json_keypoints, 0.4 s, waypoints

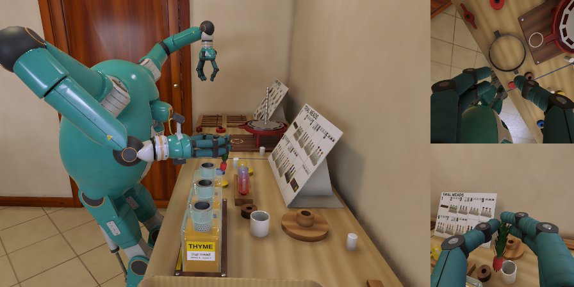R 403 -424 289, 94 34 0, 34 -94 1, 6, tips 0 -12 144, 12 6 144, -12 16 146. L 315 408 338, 1 0 -100, 86 -51 1, 32, tips 0 25 145, 12 -23 146, -12 -24 147. Base. Camera 403 -1153 544, -3 94 -34, 100 3 0
{"right": {"points": [290.0, -465.3, 289.9, 398.5, -412.4, 289.3, 407.2, -436.6, 289.6], "thumb": [0.0, -11.9, 144.3], "index": [11.5, 5.6, 143.9], "middle": [-11.5, 16.2, 146.4]}, "left": {"points": [314.4, 408.3, 458.5, 337.7, 395.1, 338.7, 293.1, 421.3, 338.3], "thumb": [0.0, 25.2, 145.2], "index": [11.5, -23.3, 146.4], "middle": [-11.5, -24.0, 146.7]}, "base": [0.0, 0.0, 0.000]}

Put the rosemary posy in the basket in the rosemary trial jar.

{"right": {"points": [289.9, -465.3, 290.0, 399.4, -415.1, 289.5, 406.2, -433.9, 289.7], "thumb": [0.0, 0.7, 138.3], "index": [11.5, 8.8, 145.4], "middle": [-11.5, -6.7, 136.4]}, "left": {"points": [314.3, 408.4, 458.5, 337.7, 395.1, 338.8, 293.0, 421.4, 338.3], "thumb": [0.0, 24.4, 145.3], "index": [11.5, -23.2, 146.0], "middle": [-11.5, -24.3, 146.5]}, "base": [-35.5, 57.3, 0.000]}
